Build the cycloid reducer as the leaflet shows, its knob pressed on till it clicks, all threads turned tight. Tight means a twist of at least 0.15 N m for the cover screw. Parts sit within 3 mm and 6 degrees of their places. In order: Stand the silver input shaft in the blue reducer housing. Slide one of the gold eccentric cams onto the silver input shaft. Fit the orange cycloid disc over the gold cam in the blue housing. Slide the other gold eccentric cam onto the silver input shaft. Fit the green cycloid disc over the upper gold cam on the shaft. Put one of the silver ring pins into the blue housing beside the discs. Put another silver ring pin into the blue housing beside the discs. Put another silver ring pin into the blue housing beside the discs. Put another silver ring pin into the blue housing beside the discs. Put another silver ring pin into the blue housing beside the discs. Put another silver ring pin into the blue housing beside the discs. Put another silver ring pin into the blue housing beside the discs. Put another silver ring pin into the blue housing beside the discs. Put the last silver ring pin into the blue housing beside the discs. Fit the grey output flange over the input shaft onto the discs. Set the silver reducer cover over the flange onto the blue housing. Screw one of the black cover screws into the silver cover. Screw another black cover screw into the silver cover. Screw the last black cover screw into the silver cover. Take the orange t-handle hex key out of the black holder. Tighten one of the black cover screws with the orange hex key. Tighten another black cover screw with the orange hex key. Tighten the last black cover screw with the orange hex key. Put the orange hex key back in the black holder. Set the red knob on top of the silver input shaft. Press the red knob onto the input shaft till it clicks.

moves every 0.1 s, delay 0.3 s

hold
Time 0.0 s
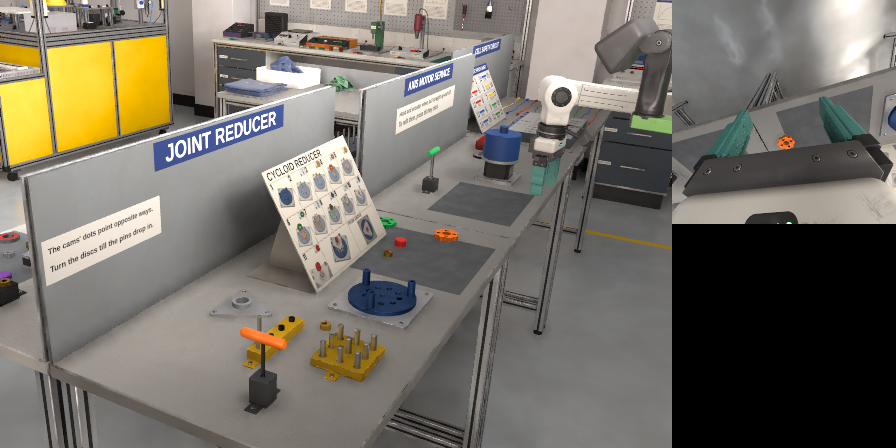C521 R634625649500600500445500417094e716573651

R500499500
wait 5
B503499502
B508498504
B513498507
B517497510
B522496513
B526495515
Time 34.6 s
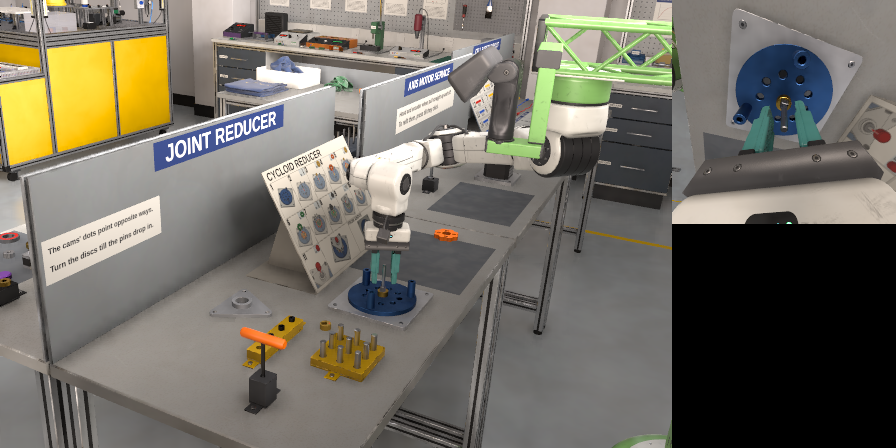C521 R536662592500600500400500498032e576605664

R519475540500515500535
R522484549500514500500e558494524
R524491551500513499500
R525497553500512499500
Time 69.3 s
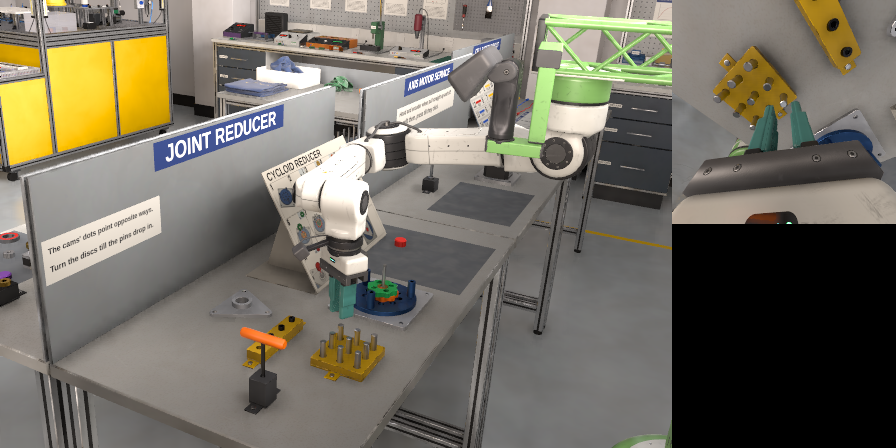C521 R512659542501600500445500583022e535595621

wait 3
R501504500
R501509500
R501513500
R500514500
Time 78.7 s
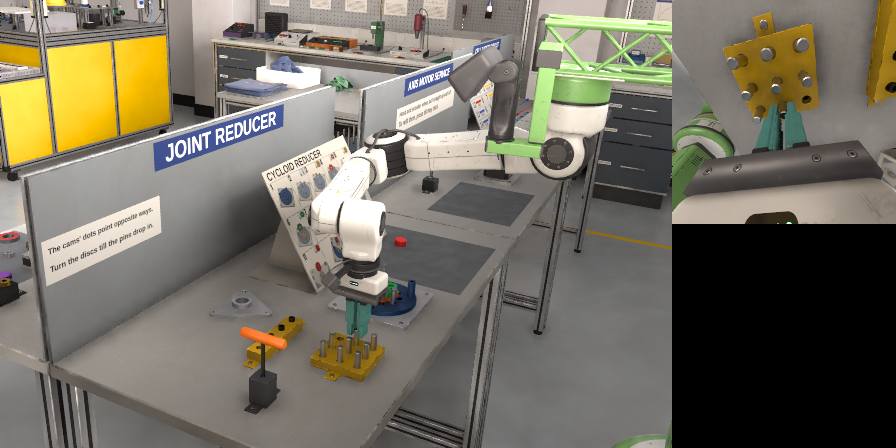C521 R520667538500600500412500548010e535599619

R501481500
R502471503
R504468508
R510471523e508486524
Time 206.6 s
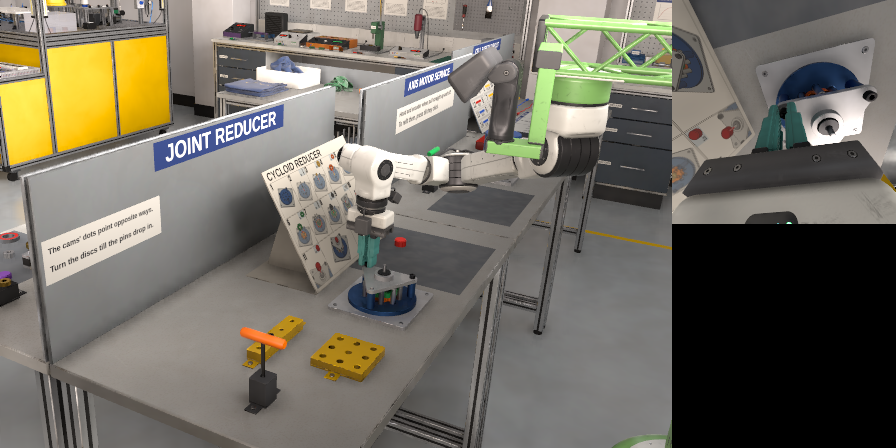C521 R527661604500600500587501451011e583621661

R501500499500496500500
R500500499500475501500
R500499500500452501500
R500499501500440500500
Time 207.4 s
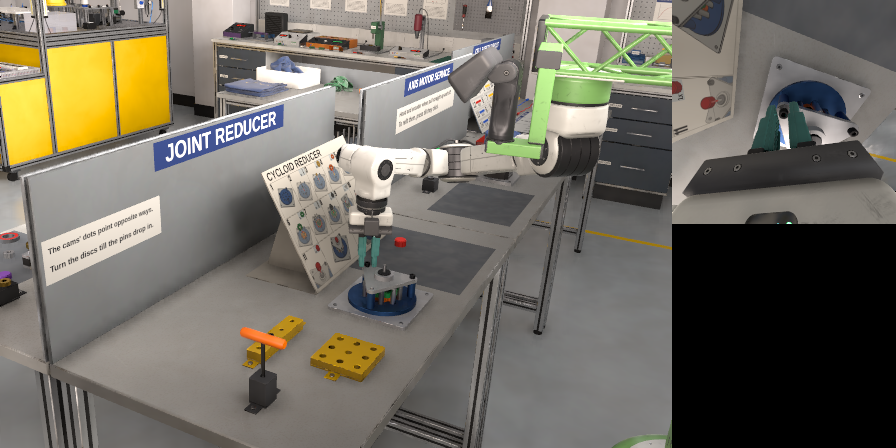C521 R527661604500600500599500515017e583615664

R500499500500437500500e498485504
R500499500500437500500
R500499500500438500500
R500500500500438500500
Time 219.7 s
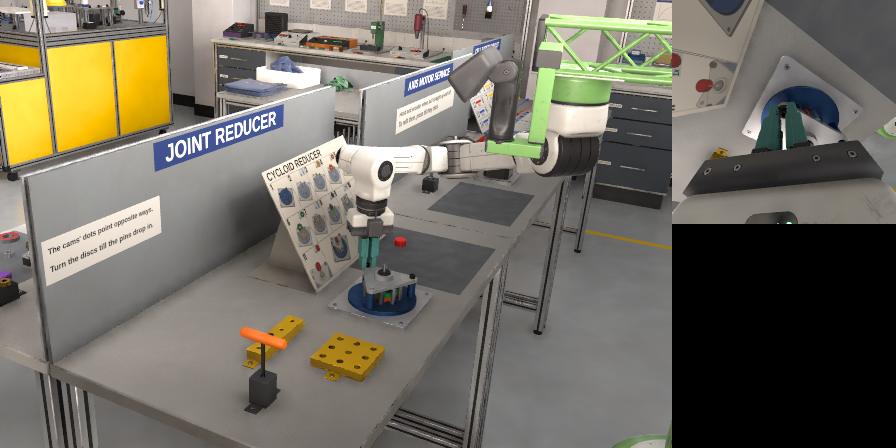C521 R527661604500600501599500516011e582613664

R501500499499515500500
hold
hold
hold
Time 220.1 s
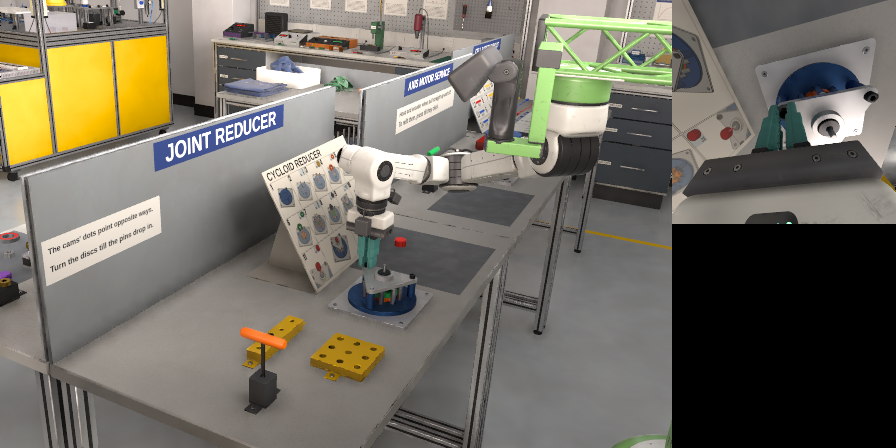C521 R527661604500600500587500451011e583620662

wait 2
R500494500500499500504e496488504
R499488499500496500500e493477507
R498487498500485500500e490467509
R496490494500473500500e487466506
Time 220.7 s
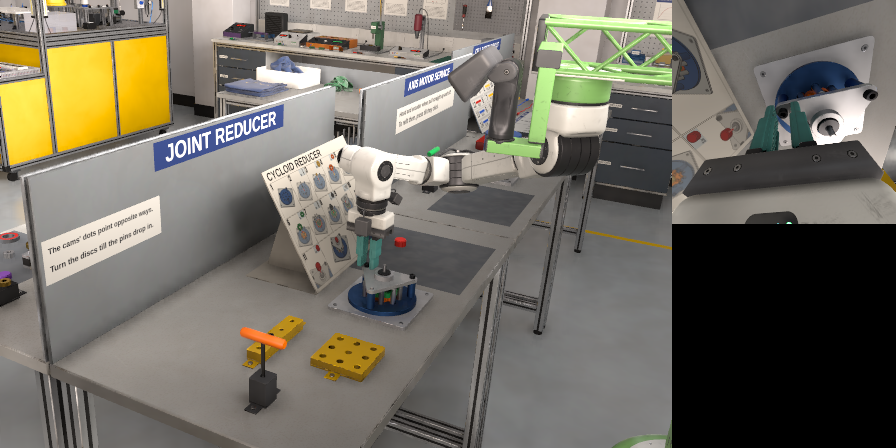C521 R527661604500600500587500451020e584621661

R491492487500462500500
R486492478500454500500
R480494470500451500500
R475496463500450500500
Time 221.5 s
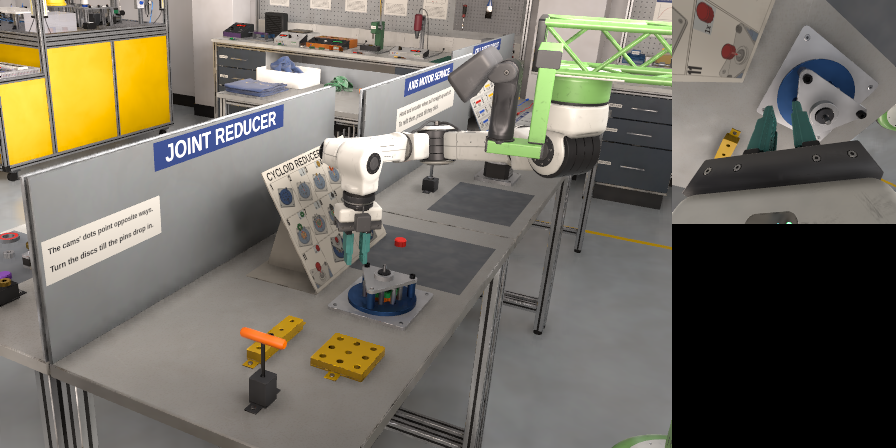C521 R518654591500600500593500536024e566602658

R469505455500457500500
R468505455499457500500
R469507455499456501500
R469508455499455501500
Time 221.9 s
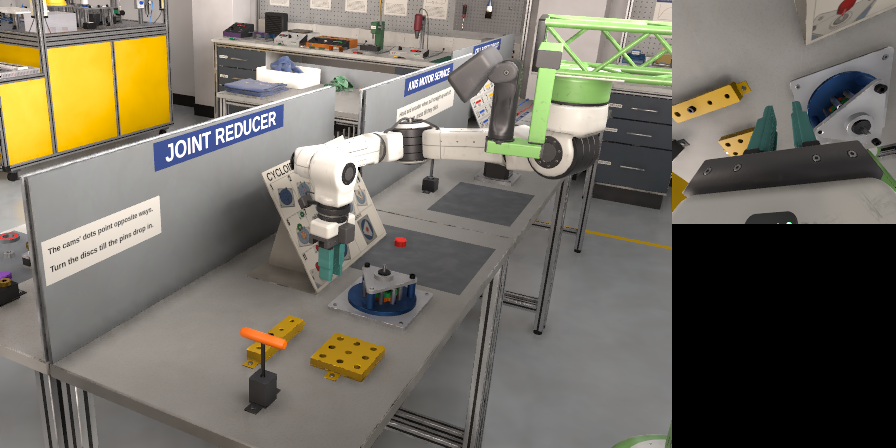C521 R505655573500600501552499586024e549598642

R470510457500452501500
R472511460500451501500
R477511467500452501500
R482511474500454500500
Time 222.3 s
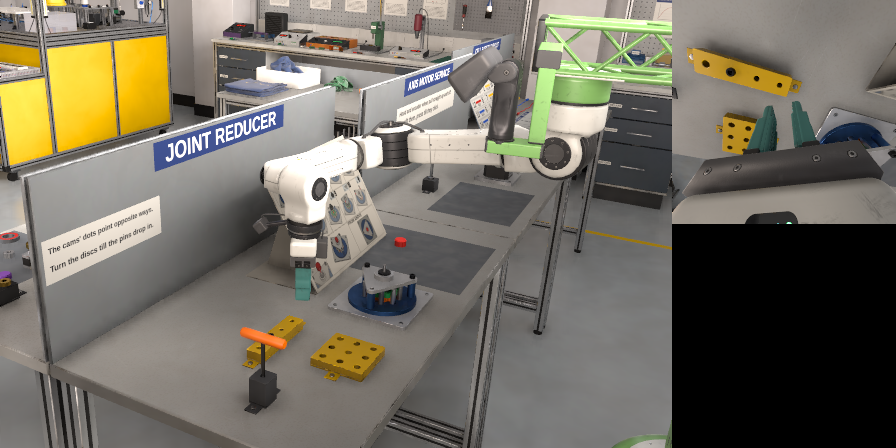C521 R491658554501600500491500600024e536596623

R487510484500459500500
R493510490499466500500
R497512496499476501500
R499515498500486501500
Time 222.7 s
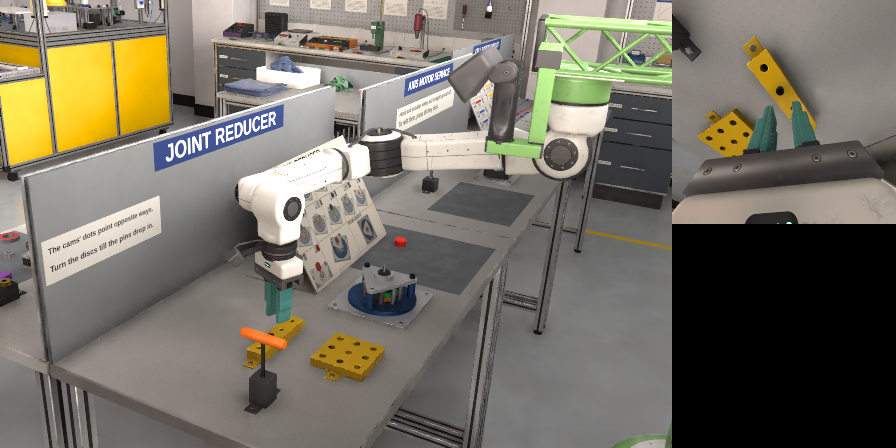C521 R481663540500600501430500571024e530596606

R500516500500493500500
R500513500500498500476
R500508500
R500503500
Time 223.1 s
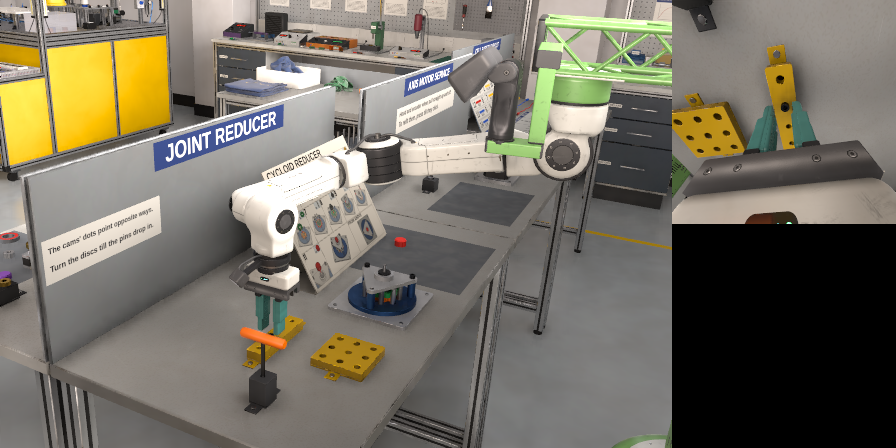C521 R479668538500600500409500541024e530598601

Re501505500
hold
hold
hold
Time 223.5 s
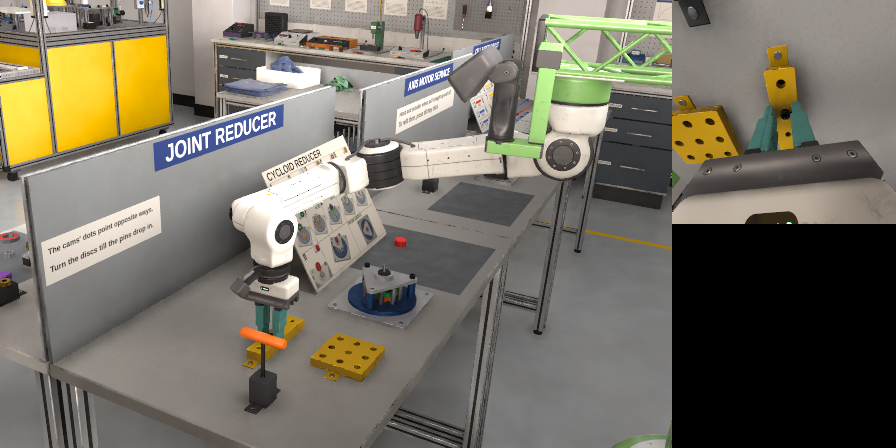C521 R479672538500600500408500540018e530600601

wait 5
R500491501
R500483501500499500500
R501480501500493500500
R503483501500486500500
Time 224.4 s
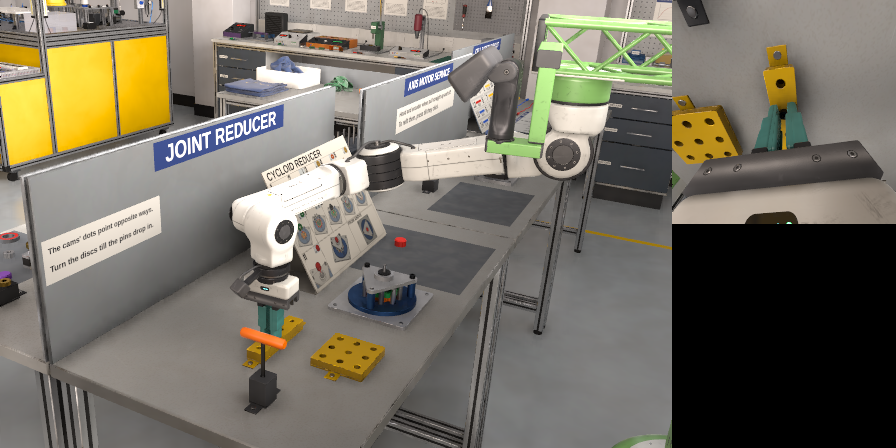C521 R479672538500600500408500540012e530601601

R507483506500473500500
R513483511500461499500
R522484518500453499500
R530484524500450499500
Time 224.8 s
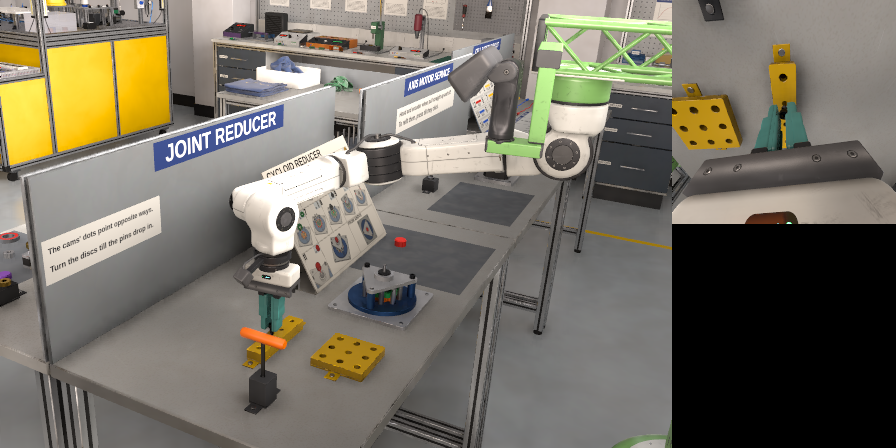C521 R479665538500600500405500531012e530597603

R537485530500450500500
R541486533500451499500
R543488535500452499500
R544490535500452499500
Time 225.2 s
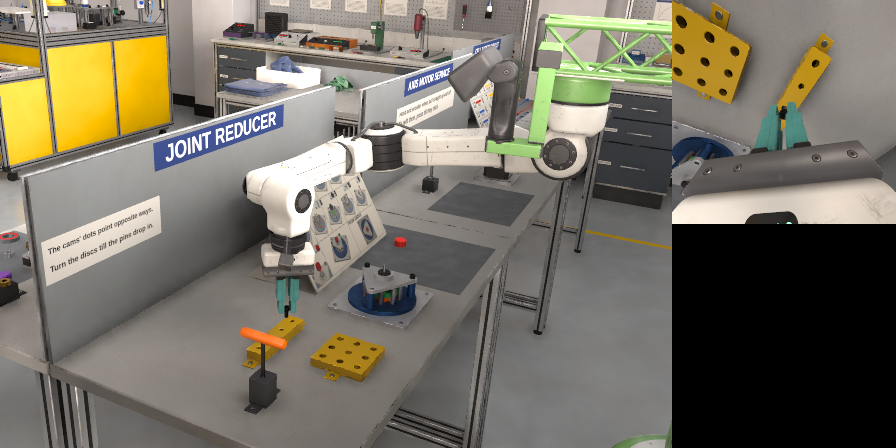C521 R487658545500600500405500469012e532593614

R544492536500452499500e525494544
R543493535501451499500e526495541
R540497533501451499500e527498538
R537500530500451499500
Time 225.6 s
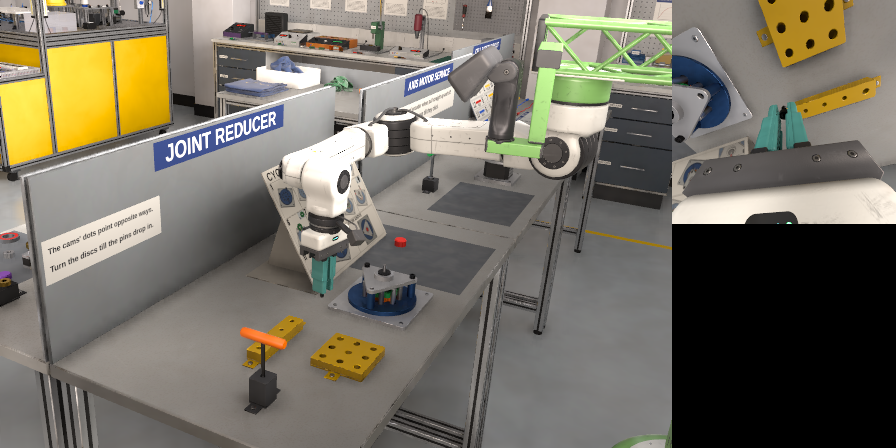C521 R505653558499600500447499415012e541589633

R529503524500453499500
R521505517500457500500
R512506510500464500500
R507507505500472500500
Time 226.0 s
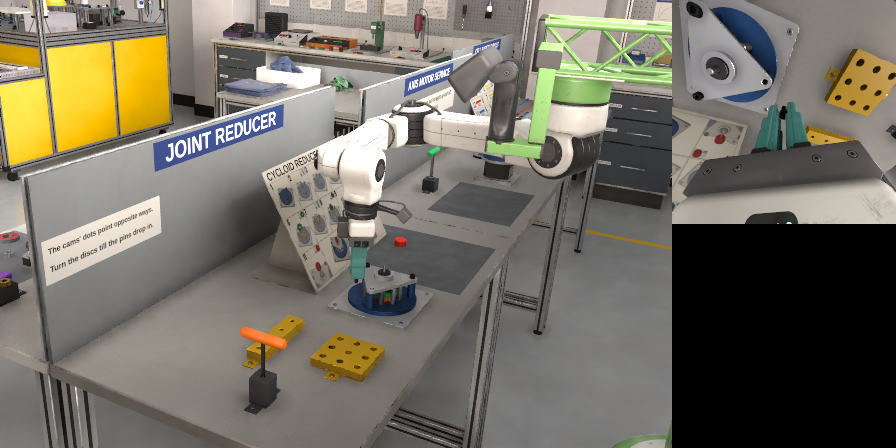C521 R522652571500600500514500401012e552588648

R503507502500482500500
R502507501501491500500
hold
R500502499
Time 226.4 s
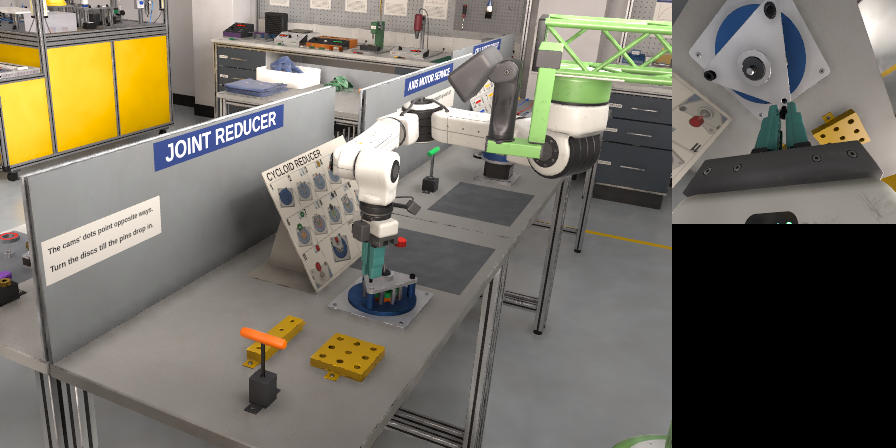C521 R528654576500600500562500422012e557587653

hold
hold
hold
R500500501499496500500
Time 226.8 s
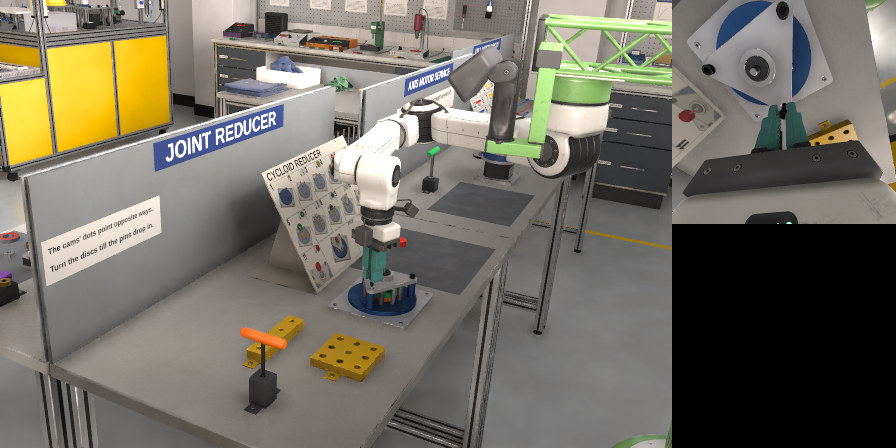C521 R529656577500600501568500427012e557587653

R500501501499491500500
R500502501500489500500
R500503500500490500500
R500506500500493500500
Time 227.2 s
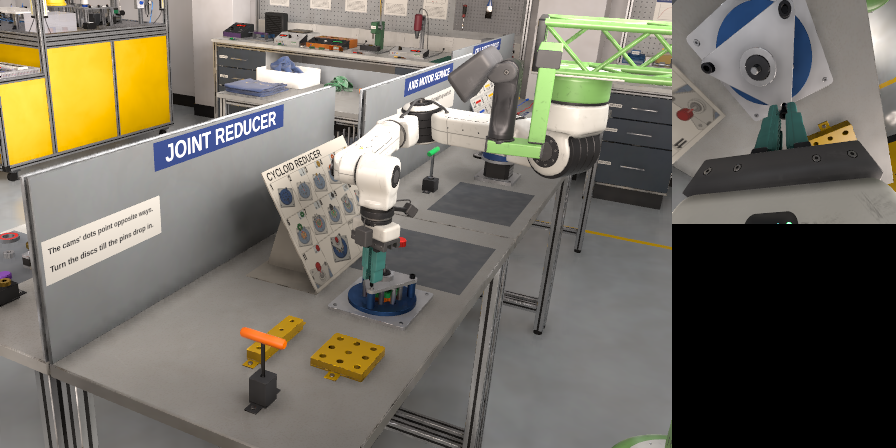C521 R529656577500600500571500430012e557588653

R500508500
R500507500
R501505500
R501503500
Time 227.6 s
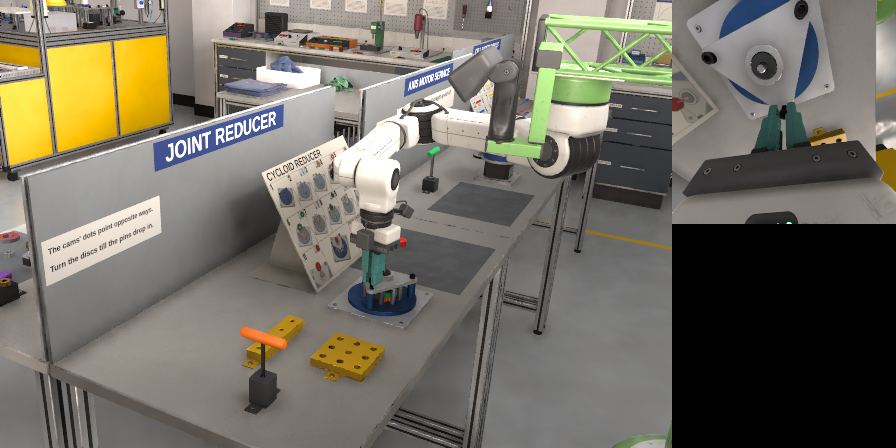C521 R528658577500600500579500439012e557588653

hold
hold
R500501500500525500500e501506500
R500501500500550500500
R500501500500562500500e502514499
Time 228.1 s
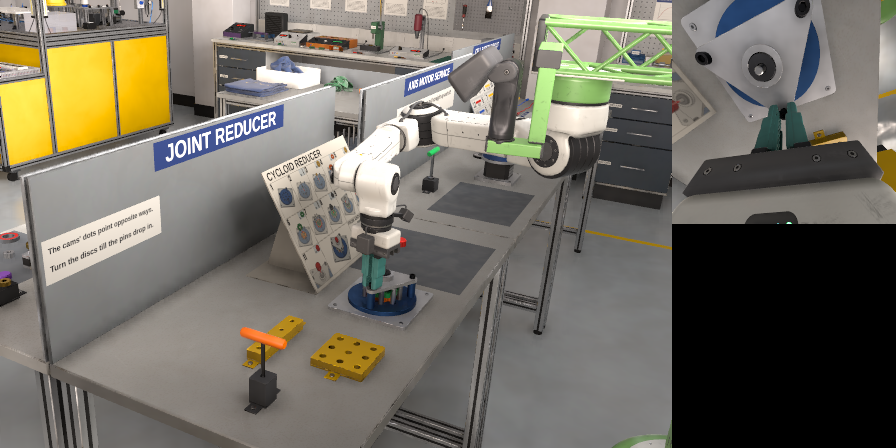C521 R529660577500600500579500439012e557589653

R500501500500564500500
R499501500500564500500
R499501500501564500500e502514500
R499501500500564500500
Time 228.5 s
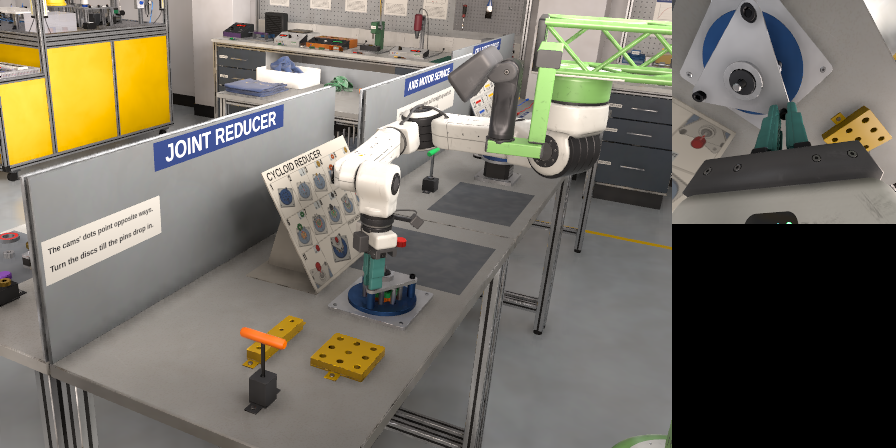C521 R529660576500600500535500406012e558592653

R499501500500564500500
R499501500500563500500e503516498
R499501501500563500500
R499501501500564500500
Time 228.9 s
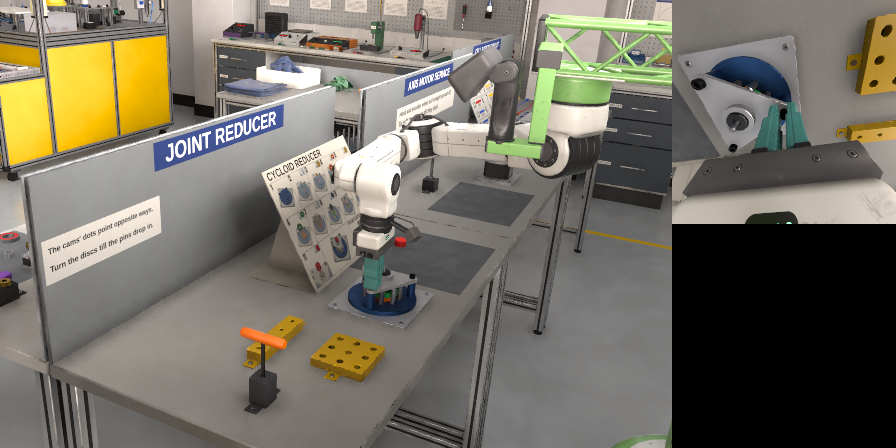C521 R529660576500600500448500414012e559598653

R499501501501564500500e503517497
R499501501501564500500
R499501502500564500500
R499501502500564500500e506521497
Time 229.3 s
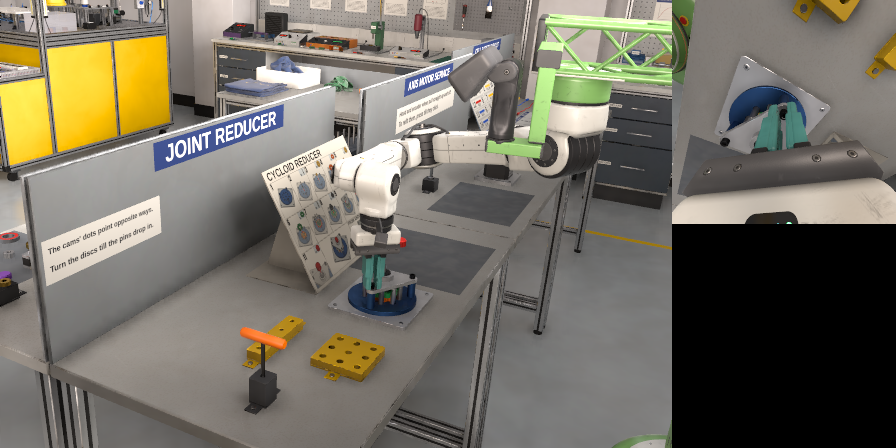C521 R528660576500600499401500486012e560604653

R499501502500564500500
R500501502500564500500
R500501502500564500500
R500501502500564499500e507523493
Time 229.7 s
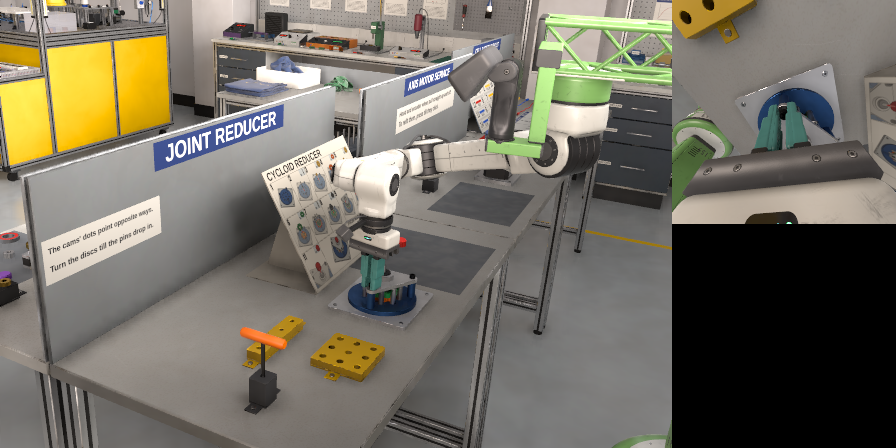C521 R528660576500600500428500569012e561611651

R500501502500564499500
R501501501500564500500
R501501501500563500500e508525490
R501501501500561500500
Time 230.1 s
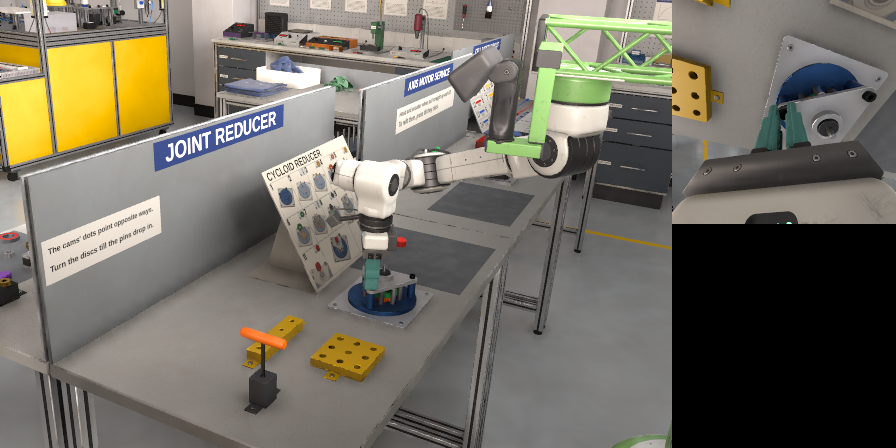C521 R528660576500600500509500600012e564619649

R501501501500559500500e505515493
R501501501500560500500e504511495
R501501501500561500510e504511494
R501501500500543500506
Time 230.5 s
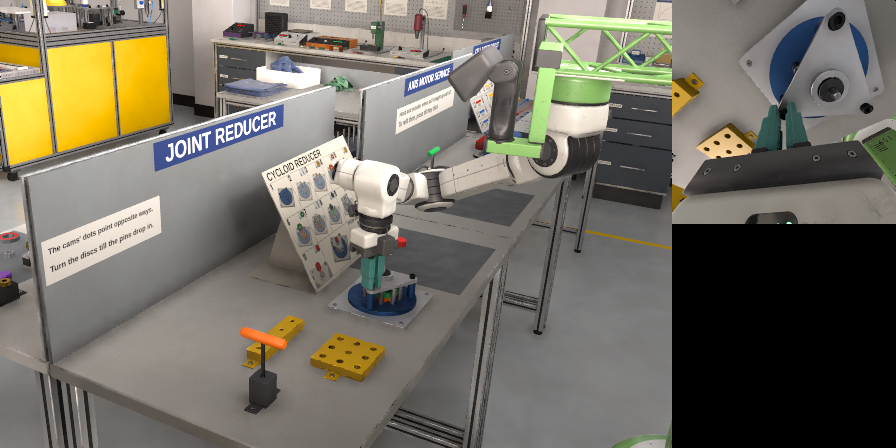C521 R528660577500600500583500556012e566629645

R500501500500520500500
hold
hold
hold
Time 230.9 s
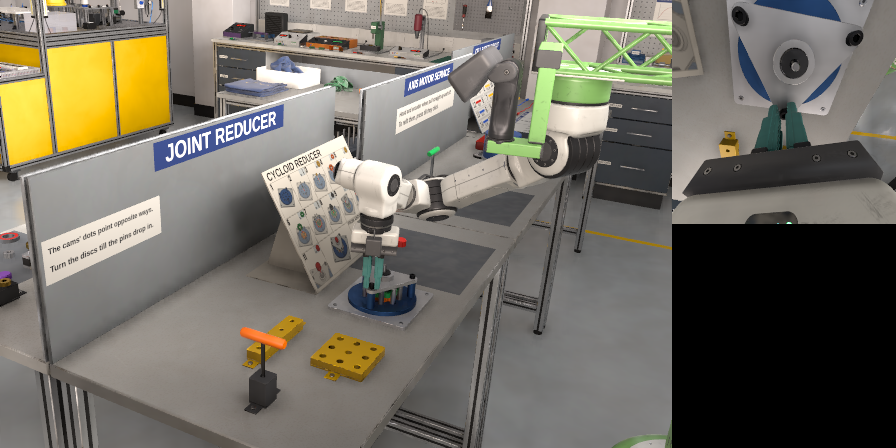C521 R528661577500600500599500483014e568633643

R500499500500498500500e499496503
R500499500500481500500e493478513
R500499500500458500500e488459521
R500499500500444500500e488455520
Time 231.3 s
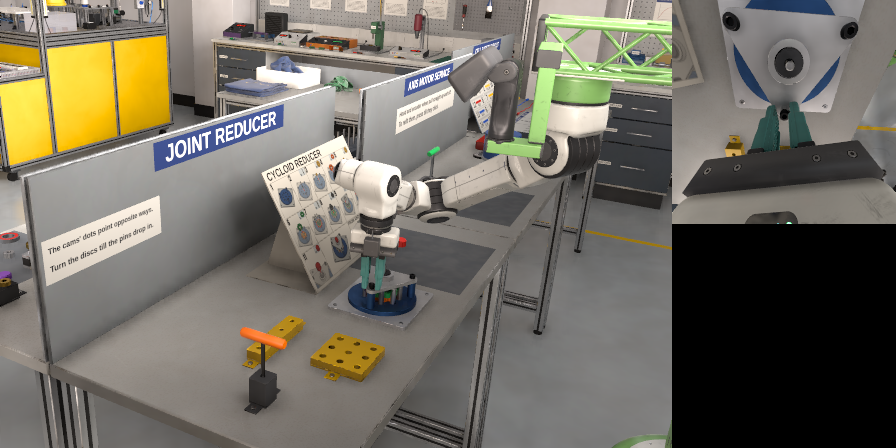C521 R528661577500600500598500479018e568634642

R501499500500439500500
R501499500500438500500
R500499499500438500500
R500498499500438500500
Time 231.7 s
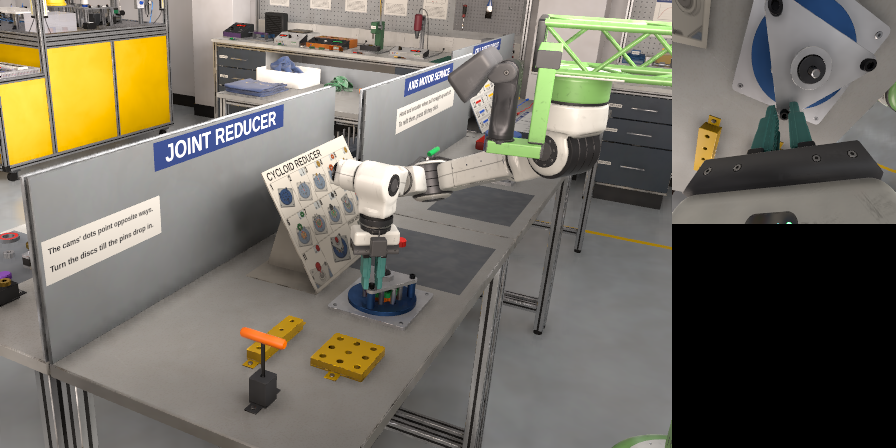C521 R528661577500600500596500528018e564620649

R500499499500437499500e495484503
R500499500500437499500
R500500500500438500500
R500499500499438500500
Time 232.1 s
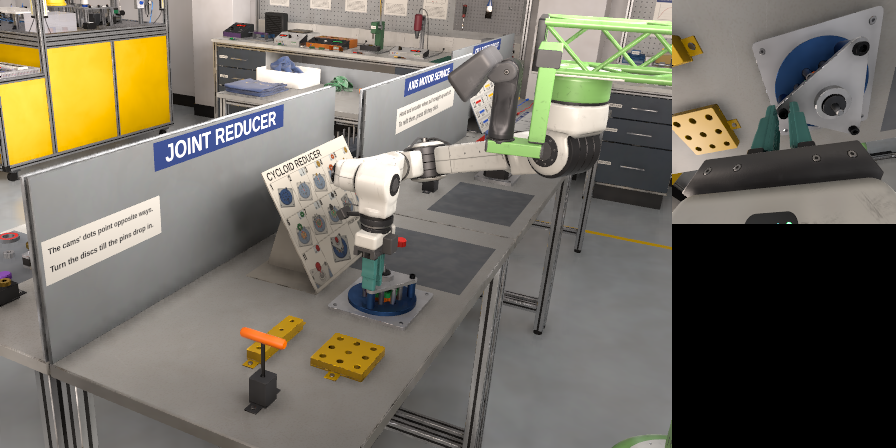C521 R528660577500600500540500592018e561610652

R501500500499438500500
R500499500500438500500e498487503
R500499500500437500500
R500500500500437500500
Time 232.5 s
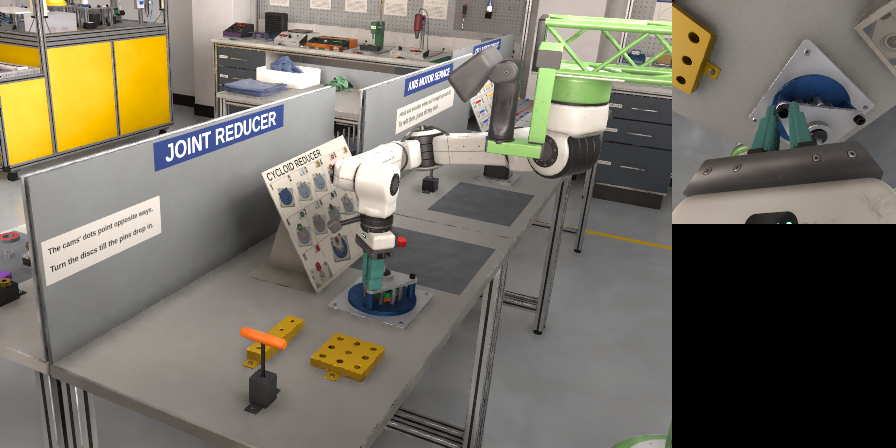C521 R528660576500600500453500588018e560603653

R500500500500438500500
R500500500500438500500e498489500
R500499500500437500500
R501500500500437500500
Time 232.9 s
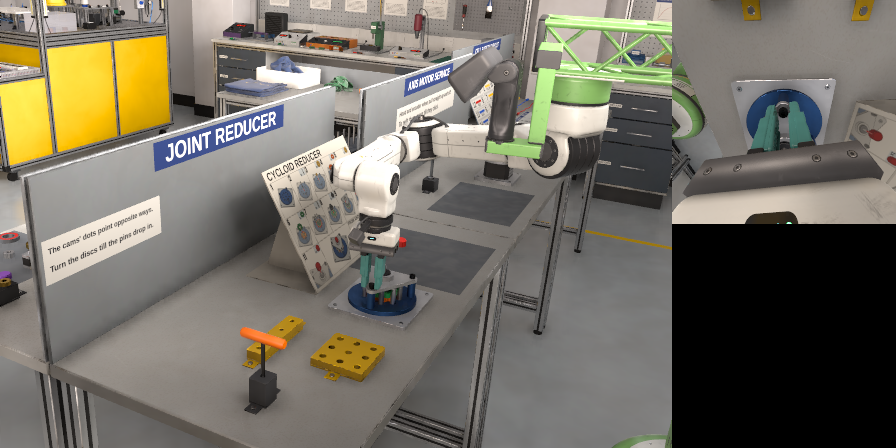C521 R528660577500600500402500519018e558597653

R500499500500438500500e498489500
R500499500500438500500
R500500500500438500500
R500500500500437500500e498492498
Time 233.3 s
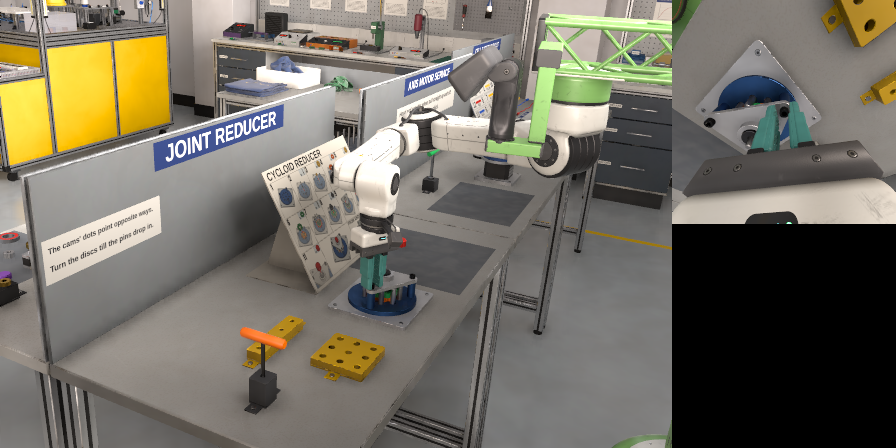C521 R528660577500600500424500435018e557592653

R500500500500437500500
R500499500500438500500
R501499500500439500482
R500500500500454500500e499496499
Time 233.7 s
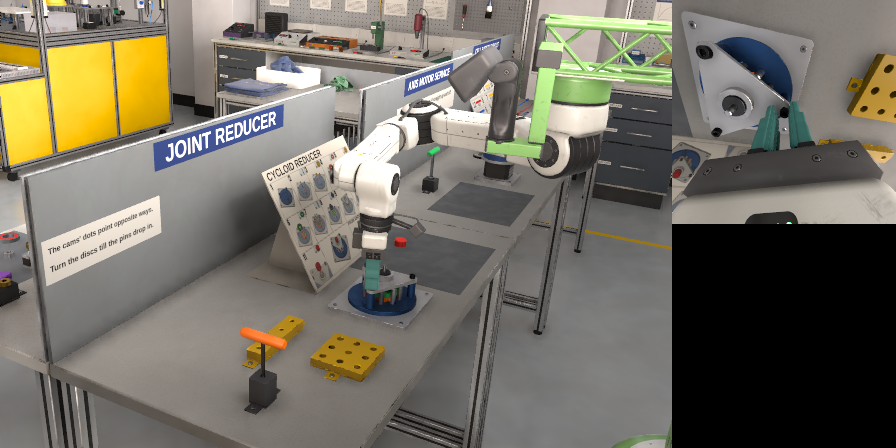C521 R528660576500600500502500400018e557588653

R500500500501475500500
hold
R500499500500498500500
hold
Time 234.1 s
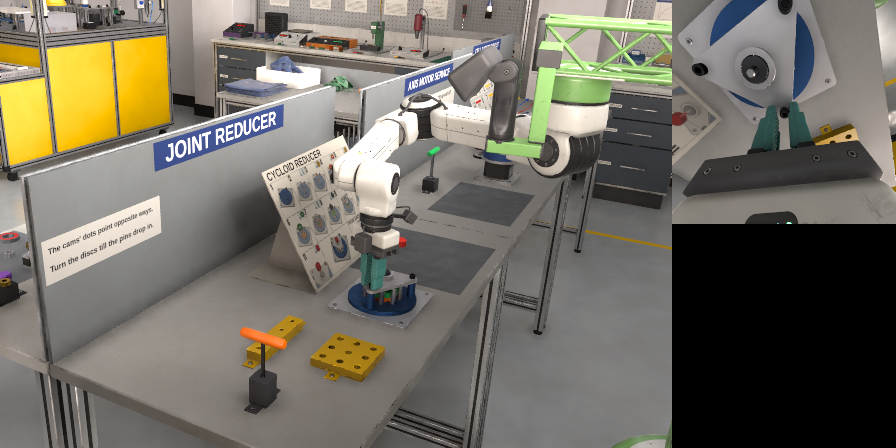C521 R528660577500600500574500432018e556585653

hold
hold
hold
R500500501500525500500
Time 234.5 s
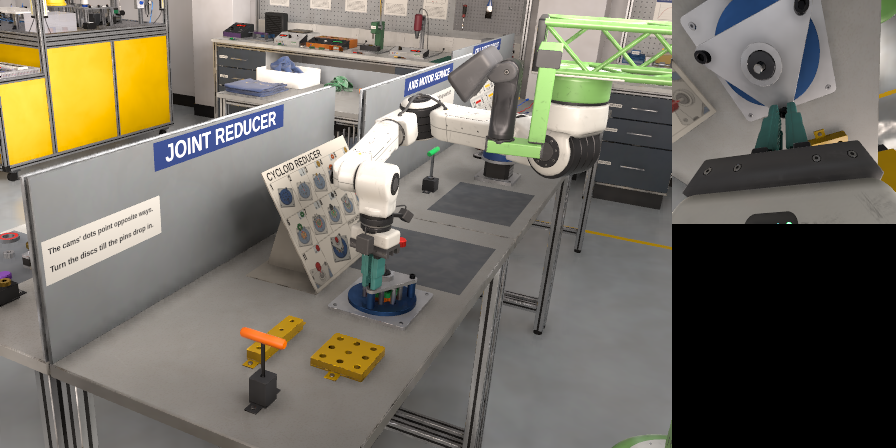C521 R528660576500600500579500438011e556585652

R500500501500550500500
R500500501500562500500e502509501
R500500501500563500500
R500500501500564500500
R500500501500564500500e502511500
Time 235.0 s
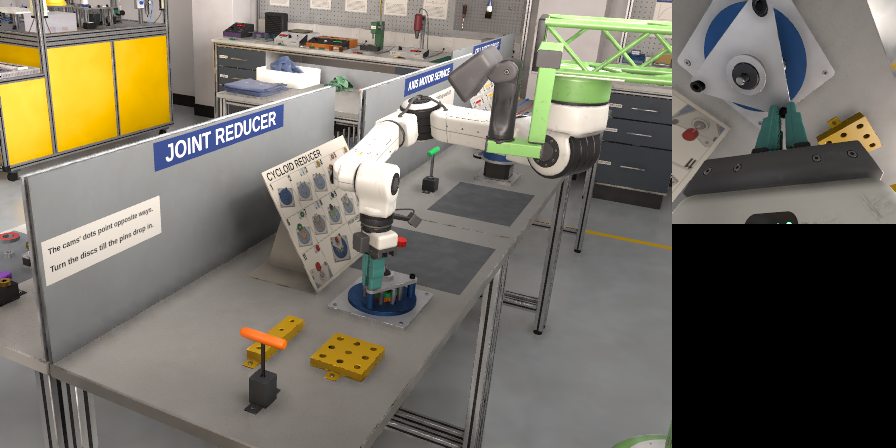C521 R528660576500600500545500411011e556585653

R500500501500564500500
R500500501500564500500
R500500501500563500500e503512501
R500500501500563500500
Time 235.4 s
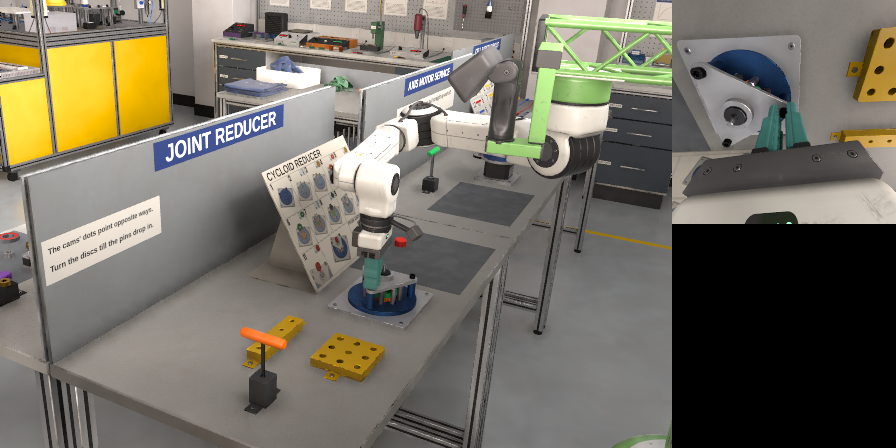C521 R528660576500600500458500409011e557589653

R500500501500563500500
R500500501500563500500e503514499
R500500501500563500500
R500500501500563500500
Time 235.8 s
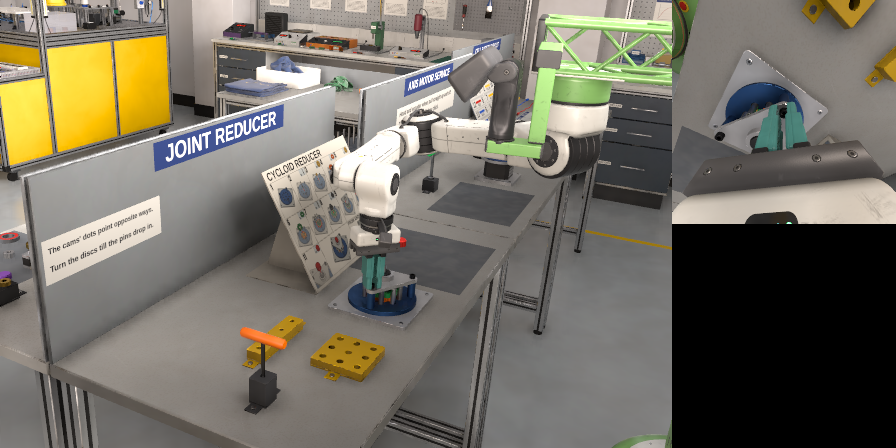C521 R528660576500600500403500476011e558594653

R500500501500563500500
R500500501500563500500e504518498
R500500501500563500500
R500500501500563500500
